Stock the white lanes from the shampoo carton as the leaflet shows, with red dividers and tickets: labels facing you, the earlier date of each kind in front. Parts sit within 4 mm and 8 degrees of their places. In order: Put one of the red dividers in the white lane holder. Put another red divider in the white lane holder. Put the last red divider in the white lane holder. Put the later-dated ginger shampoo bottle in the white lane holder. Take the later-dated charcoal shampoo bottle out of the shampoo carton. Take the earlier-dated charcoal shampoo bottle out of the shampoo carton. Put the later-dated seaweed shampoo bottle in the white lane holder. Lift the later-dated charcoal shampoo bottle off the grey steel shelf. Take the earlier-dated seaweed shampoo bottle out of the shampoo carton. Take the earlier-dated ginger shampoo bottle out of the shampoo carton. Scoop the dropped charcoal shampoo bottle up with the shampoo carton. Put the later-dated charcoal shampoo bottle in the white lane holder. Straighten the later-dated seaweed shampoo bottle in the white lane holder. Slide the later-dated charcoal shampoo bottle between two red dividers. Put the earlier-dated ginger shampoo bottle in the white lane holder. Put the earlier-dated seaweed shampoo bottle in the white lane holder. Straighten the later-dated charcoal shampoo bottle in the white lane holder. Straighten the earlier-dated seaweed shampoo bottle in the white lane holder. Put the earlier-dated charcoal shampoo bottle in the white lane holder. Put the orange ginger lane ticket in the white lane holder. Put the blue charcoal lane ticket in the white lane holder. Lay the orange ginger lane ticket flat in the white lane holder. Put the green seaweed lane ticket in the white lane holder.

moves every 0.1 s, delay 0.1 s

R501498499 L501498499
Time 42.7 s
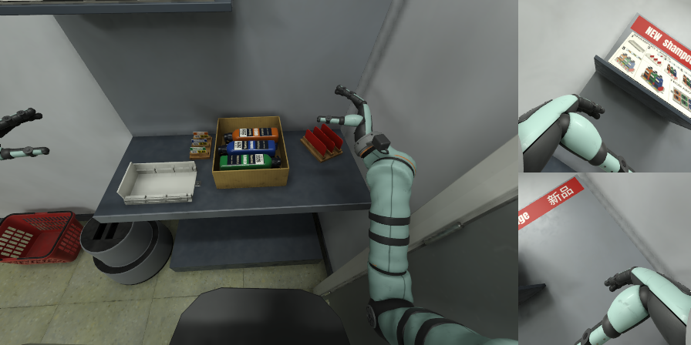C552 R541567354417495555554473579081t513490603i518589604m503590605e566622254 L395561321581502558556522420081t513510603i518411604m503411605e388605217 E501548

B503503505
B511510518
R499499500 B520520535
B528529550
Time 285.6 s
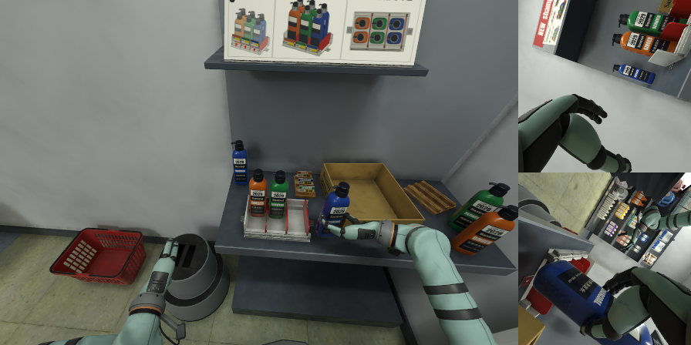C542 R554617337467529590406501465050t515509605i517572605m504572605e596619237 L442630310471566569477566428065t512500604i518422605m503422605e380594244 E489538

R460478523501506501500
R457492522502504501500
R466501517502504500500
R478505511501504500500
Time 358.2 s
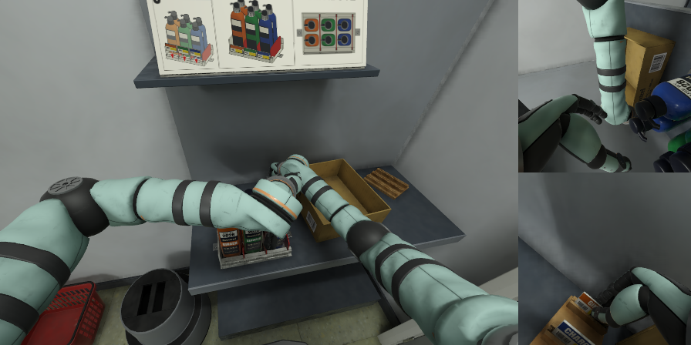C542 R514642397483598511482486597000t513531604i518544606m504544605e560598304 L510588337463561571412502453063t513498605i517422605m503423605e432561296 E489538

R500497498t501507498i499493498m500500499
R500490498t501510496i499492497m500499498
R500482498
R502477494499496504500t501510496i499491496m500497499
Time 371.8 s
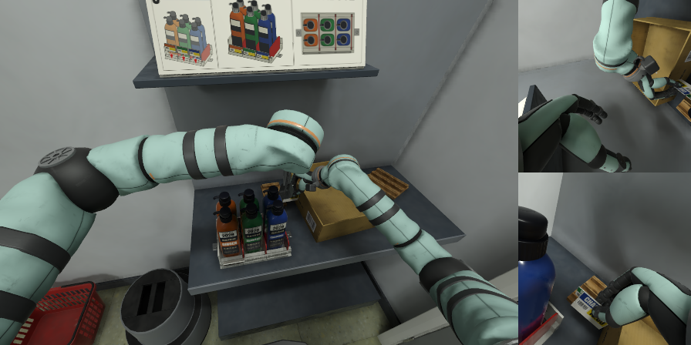C542 R530622359469595494466495594000t513533604i518543605m504543605e593603286 L516567348463561571412502453063t513498605i517422605m503423605e439548297 E489538

R512503443499505502500e524511454
R504507442502507500500e513516451
R496511443505508499500e503520448
R487512451508507498500e491524451
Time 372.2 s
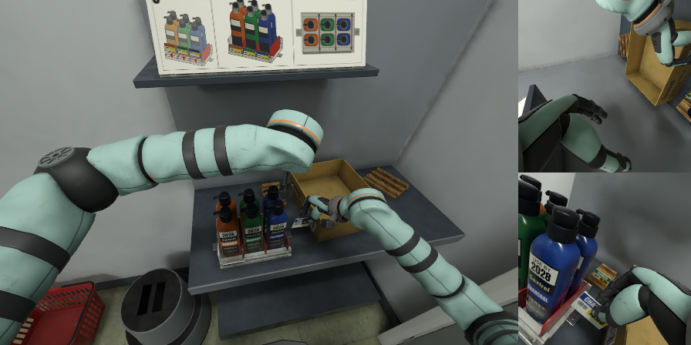C542 R534624335467594499474492596000t513533604i518543605m504543605e604608266 L516567348463561571412502453063t513498605i517422605m503423605e439548297 E489538

R480512460511506497500
R477512471513505497500
R476512479513504497500
R477513485514503497500
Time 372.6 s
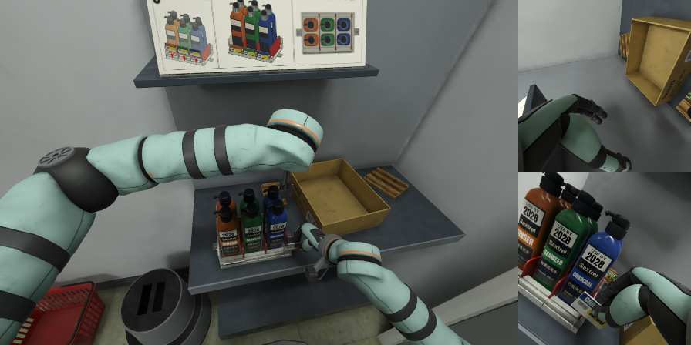C542 R526630320471594519483476595000t513533604i518543605m504543605e597619245 L516566348463561571412502453063t513498605i517422605m503423605e439548298 E489538

R478513489515502497500
R482512494513501497500
R487510498511500497500
R493505500507500498500
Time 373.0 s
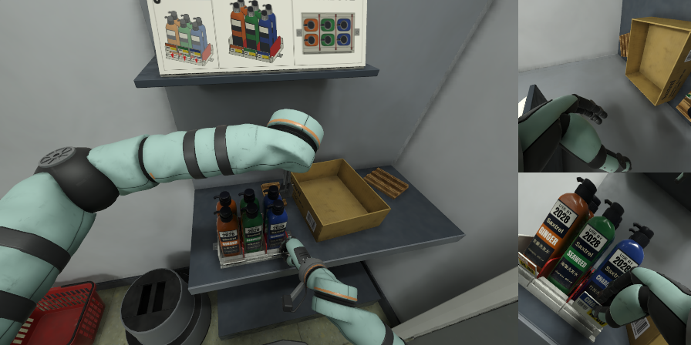C542 R517636317476589538484458589000t513533604i518543605m504543605e587623233 L516566348463561571412502453063t513498605i517422605m503423605e439548298 E489538

hold
hold
R500499499
Re502499502
R499502501503502499500
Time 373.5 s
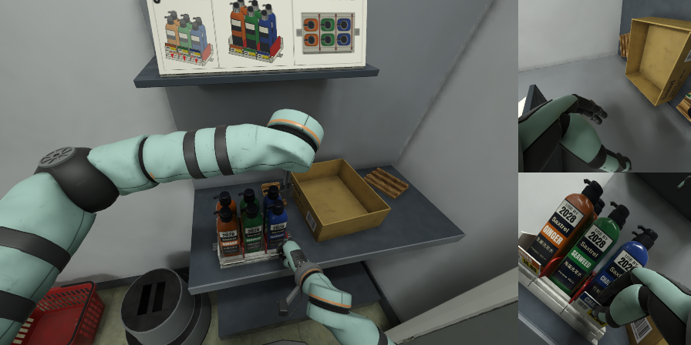C542 R516637317477588542483454587000t513533604i518543605m504543605e586624231 L516567348463561571412502453063t513498605i517422605m503423605e439548298 E489538

R498505503504503498500
R498506503
R499506502500501499500
R499506501
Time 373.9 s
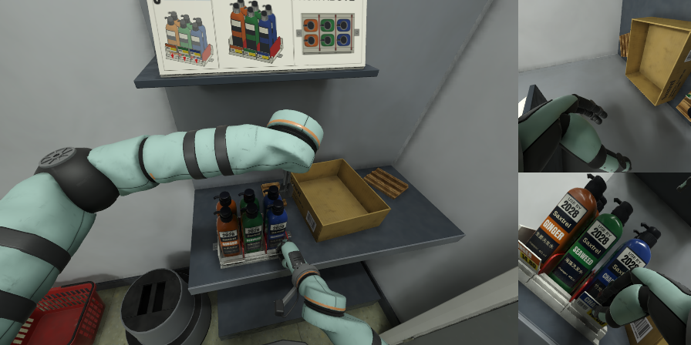C542 R516640319480587545485452586000t513533604i518543605m504543605e584624231 L516567348463561571412502453063t513498605i517422605m503423605e439548298 E489538

R499505501501501500500
R499503502506502502500
R499503503510503503500
R499503503512504503500e490501486
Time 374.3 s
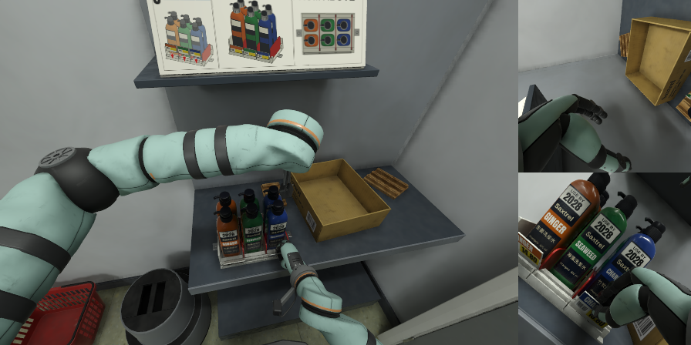C542 R516642320480585549487448585000t513533604i518543605m504543605e583625229 L516567348463561571412502453063t513498605i517422605m503423605e439548298 E489538

R498502502513503503500
R498502501512503502500
R498503501510502502500
R499502501506501501500
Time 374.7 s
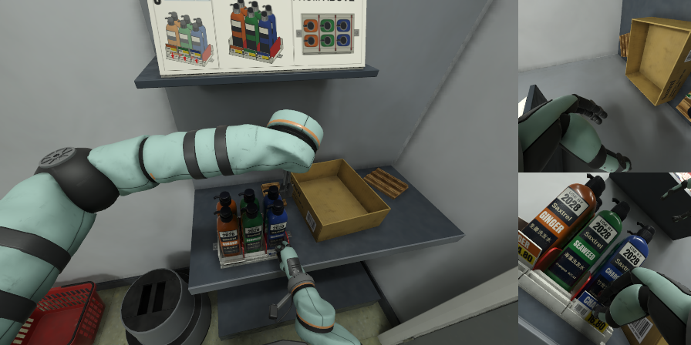C542 R516644322479574564493434575000t513533604i519544606m504544606e577625222 L516567348463561571412502453063t513498605i517422605m503423605e439548298 E489538

hold
hold
R499499500t501506498i499493497
R500499499t500502499i499497499m500498499
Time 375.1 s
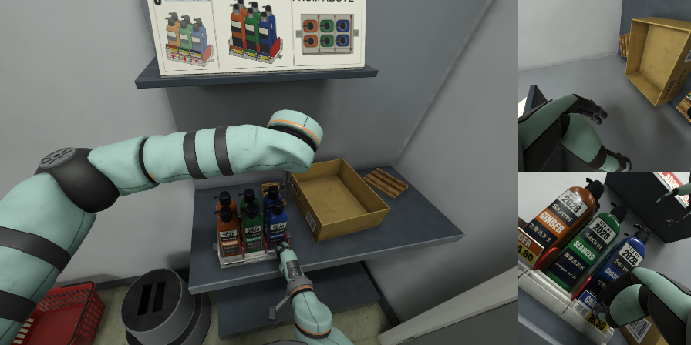C542 R515644322479571568495430571000t513533603i519546606m504545606e575625221 L516567349463561571412502453063t513498605i517422605m503423605e439548298 E489538

R500498499t500499500i500501500m500501500
R500498499t500498500i500502500m500501500
Rt500498500i500502500m500502500
Rt500497501i500502500m500502500
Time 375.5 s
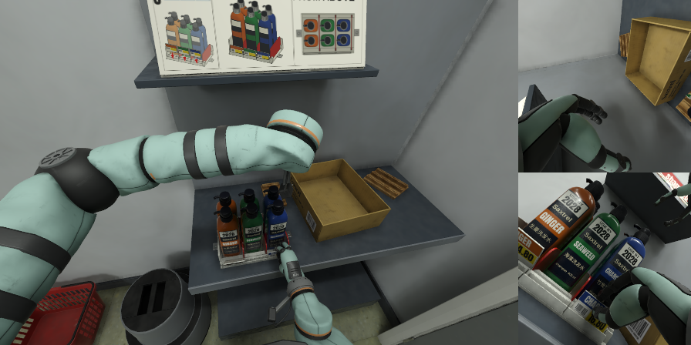C542 R516644321479571568495430571002t513532603i519547606m504546606e575625220 L516567349463561571412502453063t513498605i517422605m503423605e439548298 E489538

Rt500495501i500504500m500504500
Ri500503500
Ri500504500m500504500
Rt500499500i500502499m500503499
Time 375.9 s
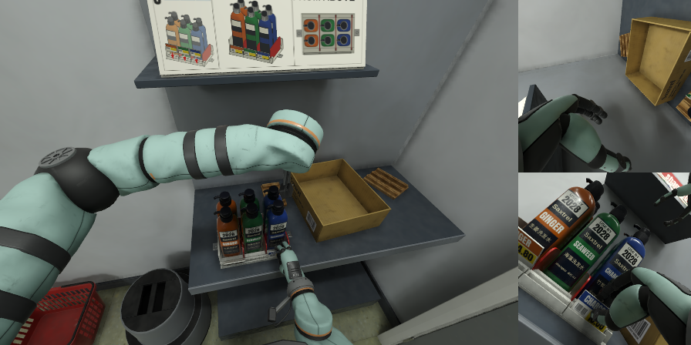C542 R516644321479571568495430571009t513528604i519551606m504550606e575625220 L516567348463561571412502453063t513498605i517422605m503423605e439548298 E489538

Ri499500499m500501499
R500498499
hold
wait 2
R500492497
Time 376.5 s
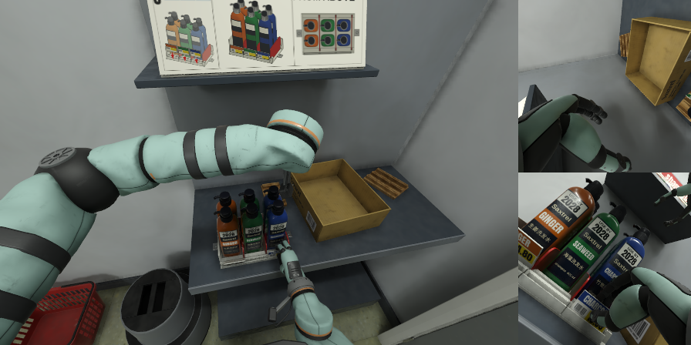C542 R516644321479571568495430571012t513527604i518552605m504552605e575625220 L516567348463561571412502453063t513498605i517422605m503423605e439548298 E489538

R499485495500499501500
R497484492501496505500
R493485490501492509500t500497500i500502500m500503500
R486487489500485512500
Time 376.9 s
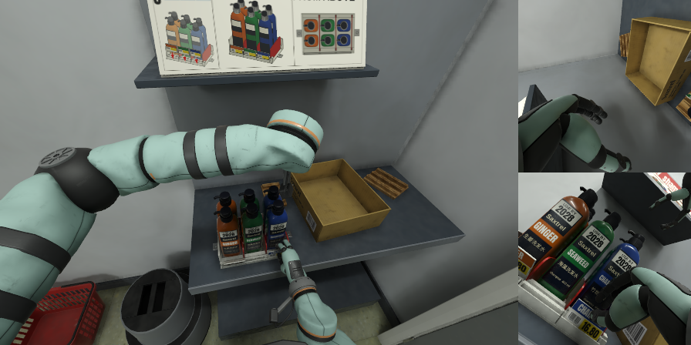C542 R515639319475570568495430571012t513527604i518552605m504552605e577624218 L516567348464561571412502453063t513498605i517422605m503423605e439548298 E489538

R478490488498479515500m500502500e528495520
R469492490493480512500
R461494491489484506500
R456496488489492499500
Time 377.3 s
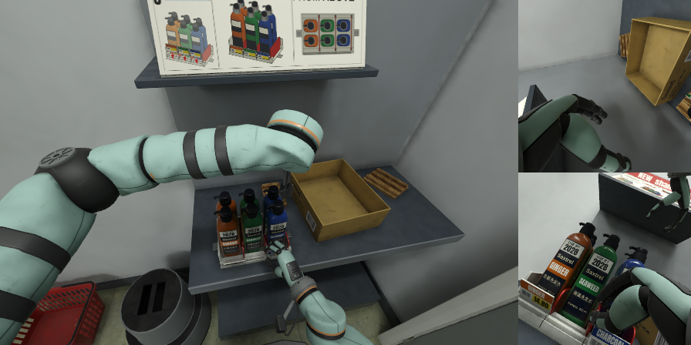C542 R505635315447565554490432572017t513525604i518554605m504554605e587623227 L516567348463561571412502453063t513498605i517422605m503423605e439548298 E489538

R455498485491500493500e471513521
R465500488495505492500e465513506
R478502493498506493500e470509498
R489502497499503496500e483504498
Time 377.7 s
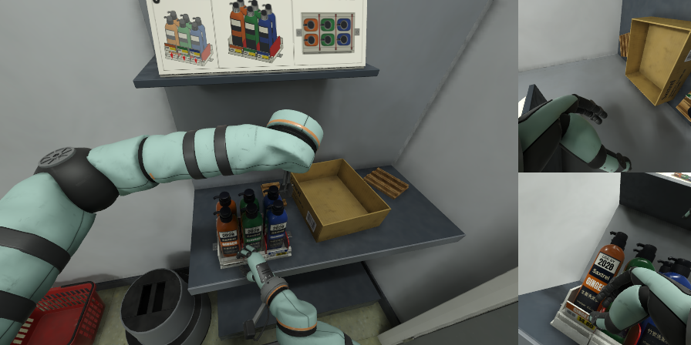C542 R488635309449574544484442580017t513525604i518554605m504554605e578627236 L516567348463561571412502453063t513498605i517422605m503423605e439548297 E489538

hold
hold
hold
hold
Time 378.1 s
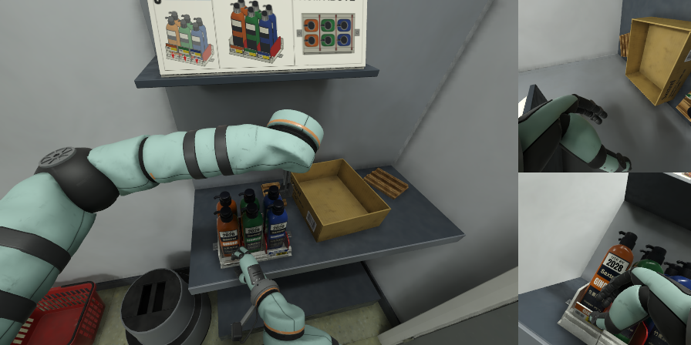C542 R485636309453577544484444581017t513525604i518554605m504554605e574628236 L516567348463561571412502453063t513498605i517422605m503423605e439548298 E489538

hold
R498504502
R496510506t500502500i500498500m500497500
R496511507t500504500i500496500m500495500
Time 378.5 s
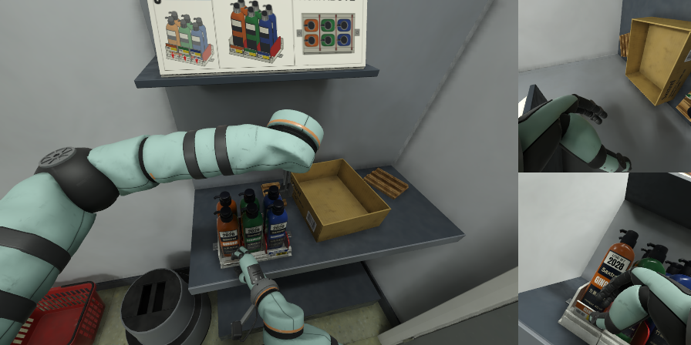C542 R485638310453577544484444581017t513525604i518554605m504554605e574628236 L516567348464561571412502453063t513498605i517422605m503423605e439548298 E489538

R497508505i500496500m500495500
R498504502t500503500i500496500m500495500
R499500500t500503500i500495500m500495500
Rt500503500m500495500
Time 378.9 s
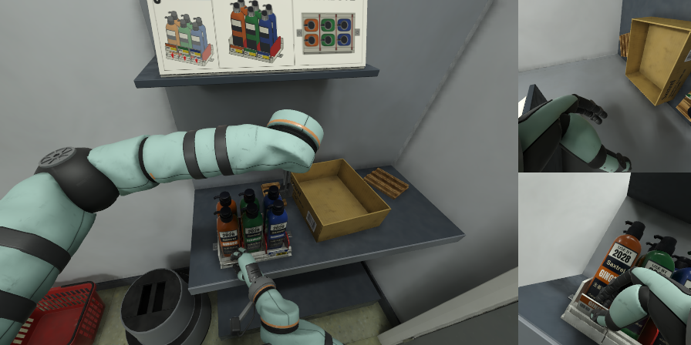C542 R484641312453577544484444581008t513528604i518549605m504548606e572628237 L516567348463561571412502453063t513498605i517422605m503423605e439548298 E489538

Rt500503501i500495500m500494500
Rt500503501i500495500
Rt500504500
Rt500503499i500498499m500499499
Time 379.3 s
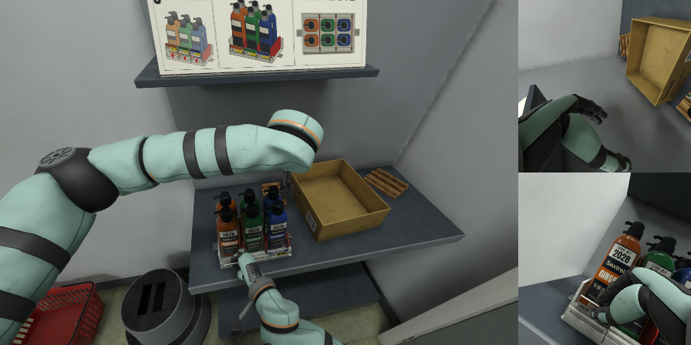C542 R484641312453576544484444581000t513531605i518544606m504543606e572628238 L516567348463561571412502453063t513498605i517422605m503423605e439548298 E489538

Rt501507497i500497498m500497498
Rt501511495i499495497m500496497
R500495498
R500492497499500500500i499494498m500495498
